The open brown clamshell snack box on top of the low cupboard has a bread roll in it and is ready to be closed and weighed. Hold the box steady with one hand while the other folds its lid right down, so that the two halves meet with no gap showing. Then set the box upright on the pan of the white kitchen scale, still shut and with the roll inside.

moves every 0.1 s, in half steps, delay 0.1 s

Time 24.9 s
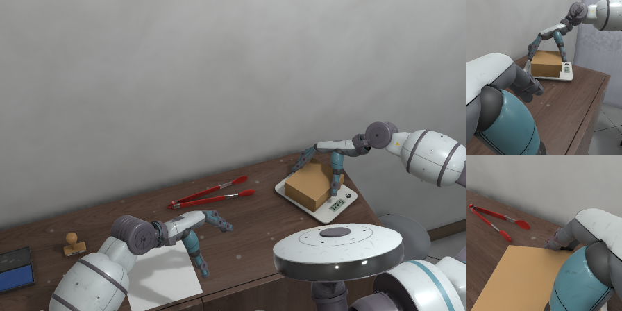C543 R558852598456580459430498572119t522479649i531630654m506627655e687811527 L483827509558581490462516409119t521514652i530370654m506370655e385823398

Rt498495495i499511492m500511494
Rt497494495i500513492m499512493
Rt500494494i500509494m499509494
Rt499497497i500504497
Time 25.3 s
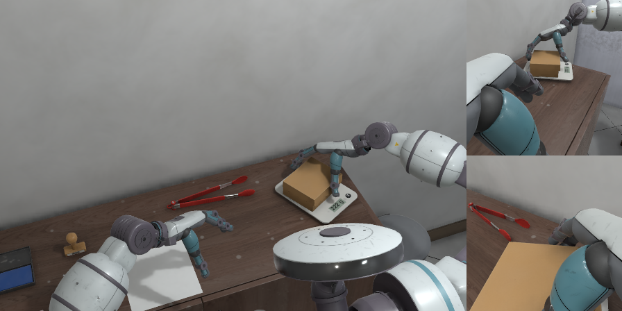C543 R558853598456580459430498572119t520472645i530644645m506641648e687811528 L483827509558581490462516409119t521514652i530370654m506370655e385823398

Rt501499498i500500499
R500498500t500502500i500498501
R502496502t501502501i500498502
R505488505
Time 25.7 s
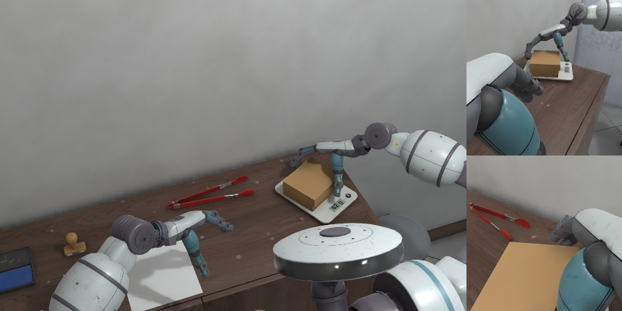C543 R558852598456580459430498572119t521472643i530645644m505644646e687811528 L484827509558581490462516409119t521514652i530370654m506370655e385823398

R510476510i500499501
R519460516e500500500
R526444522e500502500
R533434526e502496498
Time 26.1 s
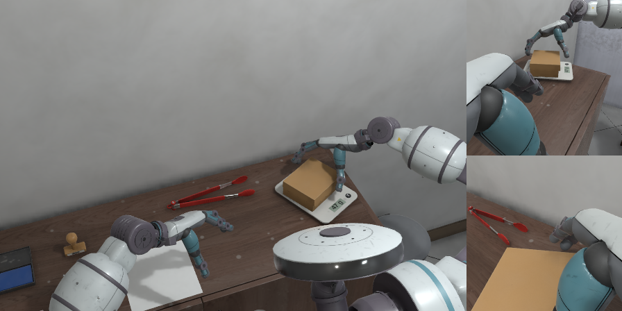C543 R562844601456580459430498572119t522472644i530644645m505644646e687811527 L484827509558581490462516409119t521514652i530370654m506370655e385823398

R539428527e502494498
R542430523e503492497
R538436521500502498500e500496500
R531448517e500498500
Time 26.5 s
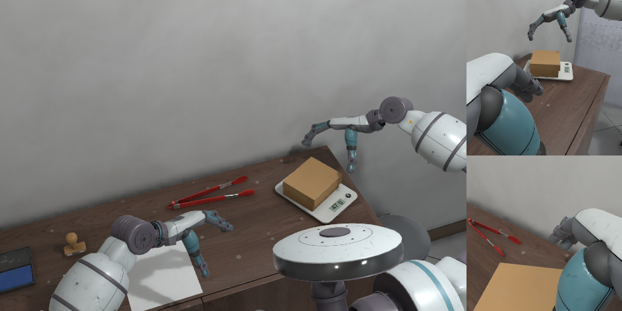C543 R570829606456580459431498572119t522472644i530644645m505644646e687809527 L484827509558581490462516409119t521514652i530370654m506370655e385823398

R522466511e497498503
R513480507
R505492503
hold
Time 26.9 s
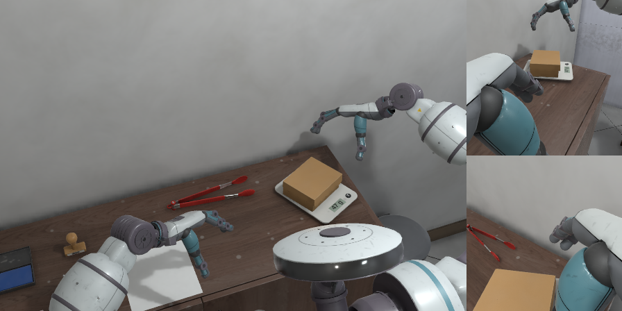C543 R574824608456580459431499572119t522472644i530644645m505644646e687809527 L484827509558581490462516409119t521514652i530370654m506370655e385823398

hold
hold
hold
hold
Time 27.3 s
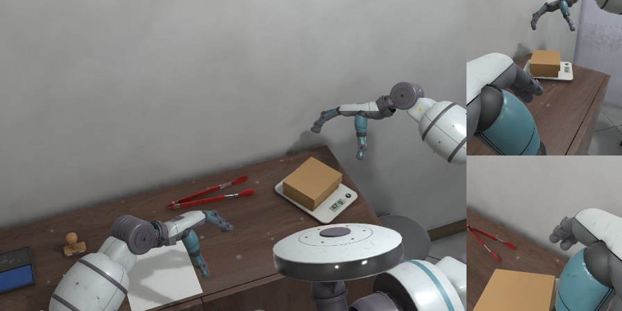C543 R574824608456580459431499572119t522472644i530644645m505644646e687809527 L484827509558581490462516409119t521514652i530370654m506370655e385823398

hold
hold
hold
hold
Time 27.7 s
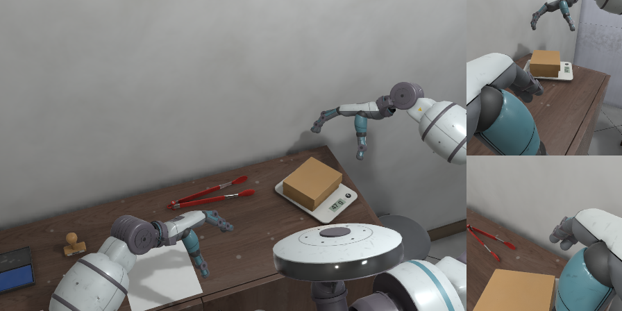C543 R574824608456580459431499572119t522472644i530644645m505644646e687809527 L484827509558581490462516409119t521514652i530370654m506370655e385823398

done
